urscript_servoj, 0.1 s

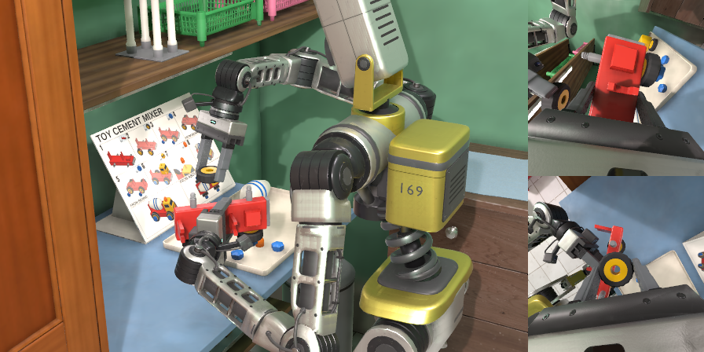R joints 98 12 -81 102 -87 81 20, 380 86 280, 11 32 -94, 94 -33 0, 56. L joints -12 22 0 121 -75 65 -161, 343 86 178, 26 -97 0, 0 0 -100, 70. Torso joints 391. Base. Camera -505 1361 913, 47 -79 -38, -86 -50 -1
servoj([1.7057, 0.2069, -1.4055, 1.7715, -1.5186, 1.4119, 0.3570]) # right
rq_move(124) # right
servoj([-0.2070, 0.3914, 0.0046, 2.1138, -1.3119, 1.1277, -2.8101]) # left
rq_move(94) # left
set_torso([0.391])
set_base([0.000, 0.000, 0.0000])

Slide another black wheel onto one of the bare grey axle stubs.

servoj([1.7020, 0.2020, -1.4087, 1.7688, -1.5268, 1.4052, 0.3585]) # right
rq_move(147) # right
servoj([-0.2057, 0.3931, 0.0050, 2.1163, -1.3140, 1.1275, -2.8133]) # left
rq_move(117) # left
set_base([0.000, 0.000, 0.0004])
